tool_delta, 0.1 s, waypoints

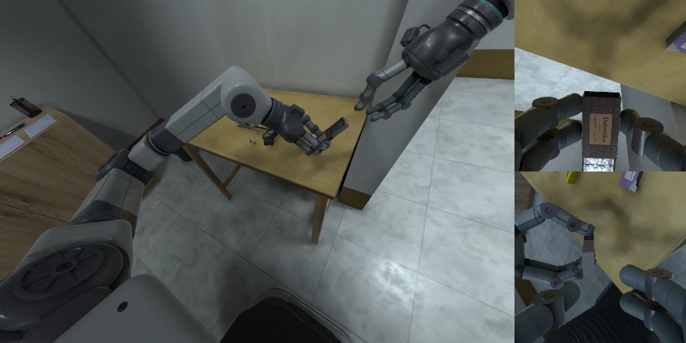R 184 274 322, -65 76 -3, 75 65 11, 30, tips 0 -24 146, 12 23 147, -12 23 147. L 87 350 325, 69 72 7, -3 -7 100, 24, tips 0 21 146, 12 -20 146, -12 -20 146. Camera 450, -19 80 57, 97 23 0

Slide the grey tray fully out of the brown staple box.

R487516478500500500501t500500500m500500500 L501499500500500589486t500495499i500505499m500503499
